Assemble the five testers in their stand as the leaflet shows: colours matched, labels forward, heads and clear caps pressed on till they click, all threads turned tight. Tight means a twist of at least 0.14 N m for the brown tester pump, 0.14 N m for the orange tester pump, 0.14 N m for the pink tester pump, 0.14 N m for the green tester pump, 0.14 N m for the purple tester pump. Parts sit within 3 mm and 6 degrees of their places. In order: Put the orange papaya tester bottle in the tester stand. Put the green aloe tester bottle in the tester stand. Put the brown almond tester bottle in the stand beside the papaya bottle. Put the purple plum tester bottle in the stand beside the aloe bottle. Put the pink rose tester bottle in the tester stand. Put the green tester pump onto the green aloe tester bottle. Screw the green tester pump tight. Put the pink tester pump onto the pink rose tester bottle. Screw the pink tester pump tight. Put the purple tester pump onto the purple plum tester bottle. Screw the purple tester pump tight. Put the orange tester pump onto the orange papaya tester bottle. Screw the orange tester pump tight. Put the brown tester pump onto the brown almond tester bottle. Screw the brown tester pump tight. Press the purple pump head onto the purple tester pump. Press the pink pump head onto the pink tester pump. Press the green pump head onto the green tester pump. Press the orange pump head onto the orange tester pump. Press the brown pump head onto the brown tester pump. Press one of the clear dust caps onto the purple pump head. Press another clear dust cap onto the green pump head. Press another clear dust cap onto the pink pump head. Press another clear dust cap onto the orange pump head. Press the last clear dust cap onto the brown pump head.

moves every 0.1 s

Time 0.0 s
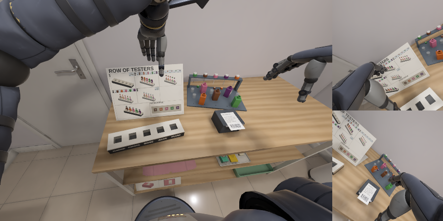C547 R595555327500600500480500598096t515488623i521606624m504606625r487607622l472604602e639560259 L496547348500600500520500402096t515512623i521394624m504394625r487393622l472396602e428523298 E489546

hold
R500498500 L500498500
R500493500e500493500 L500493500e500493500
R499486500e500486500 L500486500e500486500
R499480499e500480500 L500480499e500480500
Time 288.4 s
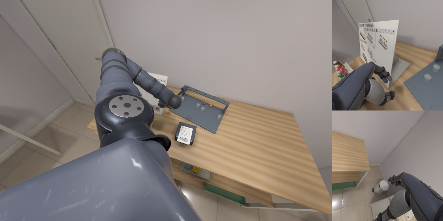C551 R620553170500600500589500546096t515488623i521606624m504606625r487607622l472604602e567558109 L506650381520595525573503431026t515474625i523433625m507432626r490460566l479461559e451560361 E563551

L552509509506502493500e547512513
L552509510506502493500
L553509511506502493500
L553510510506502494500
L553510510506502494500
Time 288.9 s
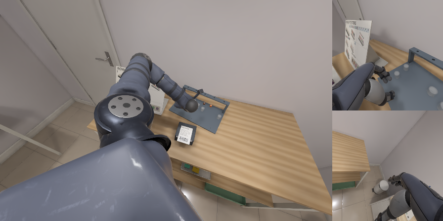C551 R620553170500600500589500546096t515488623i521606624m504606625r487607622l472604602e567558109 L537656388533588535570502429026t515474625i523433625m507432626r490460566l479461559e476567366 E563551

L552510510506501493500
L552509510506501493500
L552509510506502493500
L552509510506502493500
L552510510506502493500
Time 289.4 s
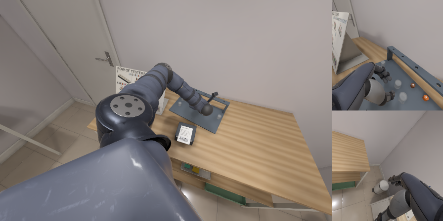C551 R620553170500600500589500546096t515488623i521606624m504606625r487607622l472604602e567558109 L566661394544578543569501427026t515474625i523433625m507432626r490460566l479461559e498576362 E563551

L553510510506502493500e541514483
L552510510505502493500
L551510511505502493500
L543512511504501495500e539516473
L530513511503501497500e532514475
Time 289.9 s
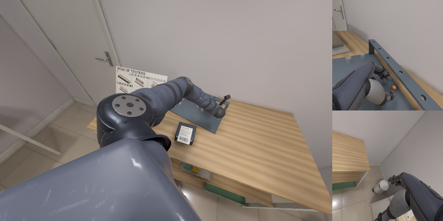C551 R620553170500600500589500546096t515488623i521606624m504606625r487607622l472604602e567558109 L590666399553570548567500426026t515474625i523433625m507432626r490460566l479461559e520585351 E563551

L517510509e520511482
L505506505e508506491
hold
hold
hold
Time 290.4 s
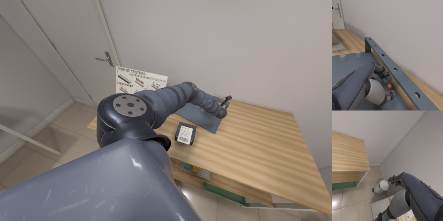C551 R620553170500600500589500546096t515488623i521606624m504606625r487607622l472604602e567558109 L595669402555568549566500425026t515474625i523433625m507432626r490460566l479461559e526588346 E563551

hold
L504504503
L508509507
L509511507
L508510507
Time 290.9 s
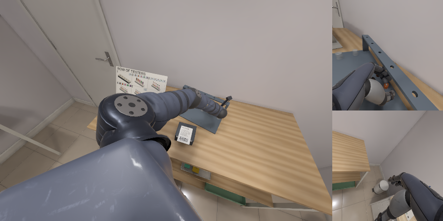C551 R620553170500600500589500546096t515488623i521606624m504606625r487607622l472604602e567558109 L598672404555568548566500425026t515474625i523433625m507432626r490460566l479461559e529592341 E563551

L505509504
L502507501
L500505500
L499503499
L498502493
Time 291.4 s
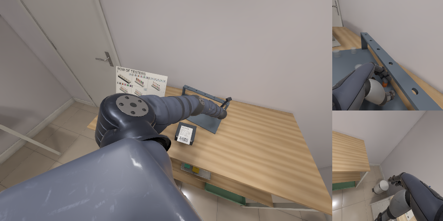C551 R620553170500600500589500546096t515488623i521606624m504606625r487607622l472604602e567558109 L598675405554568549566501425026t515474625i523433625m507432625r490460566l479461559e532596334 E563551

L496502487m499500500
L495502483
L494502481
L494502481m499501500
L495502481
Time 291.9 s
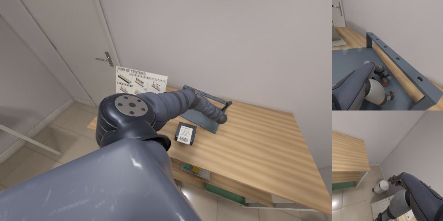C551 R620553170500600500589500546096t515488623i521606624m504606625r487607622l472604602e567558109 L596675396554568549566501425026t515474625i523433625m506432625r490460566l479461559e528593341 E563551

L495502482
L496502483
L497500490
L498498496
L499494500
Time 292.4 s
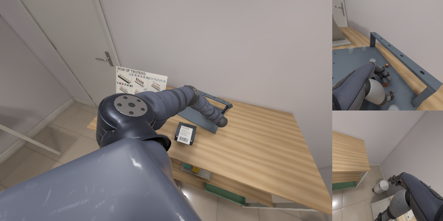C551 R620553170500600500589500546096t515488623i521606624m504606625r487607622l472604602e567558109 L594674390554568549566500425026t515474625i523433625m506433625r490460566l479461559e526591343 E563551

L500490500
L500492500
hold
L500499500
hold
L500499501500501500500
